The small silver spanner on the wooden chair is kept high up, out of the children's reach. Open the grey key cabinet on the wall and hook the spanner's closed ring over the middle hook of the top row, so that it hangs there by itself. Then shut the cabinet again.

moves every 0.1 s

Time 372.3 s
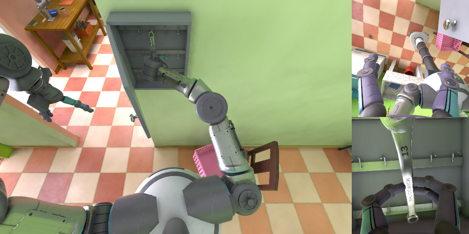C561 R481598374491540591401500490008t500488584i508508586m492508586e529586301 L436578293500600500598500521083t500550596i508451597m492451597e429558243

R498501505500499503500
R498503508
R499505510502500501500t500508495i500494496m500494496
R499506510504500501500t500509495i500493496m500493496
R499506509505500501500t500509494
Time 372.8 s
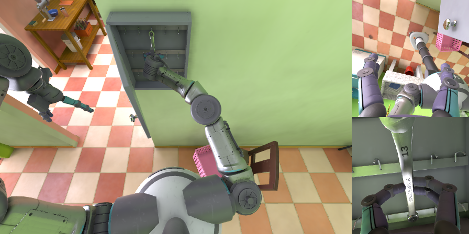C561 R480600379489538592401497489008t500488584i508508585m492508586e526590302 L436578293500600500598500521083t500550596i508451597m492451597e429558243

R500504507506500501500m500492495
R500503505506500500500
R500503504506500500500
R500503504505500501500
R500503504505500501500
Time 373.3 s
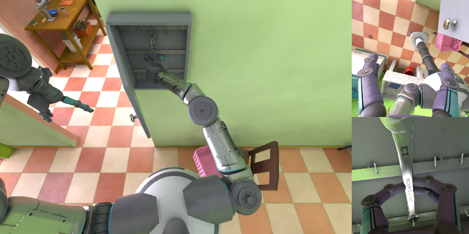C561 R480602382488528595401497489008t500488584i508508585m492508586e525592302 L436578293500600500598500521083t500550596i508451597m492451597e429558243

R500502503504500500500
R500502502503500500500
R500501501502500500500
hold
hold
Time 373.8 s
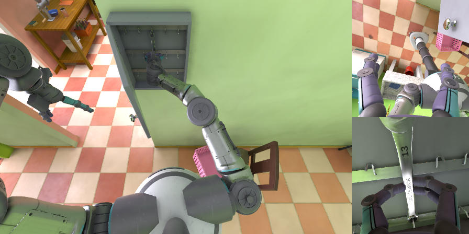C561 R480603383488523597401498489008t500489584i508508585m492508586e525594302 L436578293500600500598500521083t500550596i508451597m492451597e429558243

Rt500504498i500496498m500496498
Rt500500501i500499500m500499500
Rt500499500i500501500m500501500
hold
Rt500499500i500502500m500502500
Rt500497499i500505499m500505499
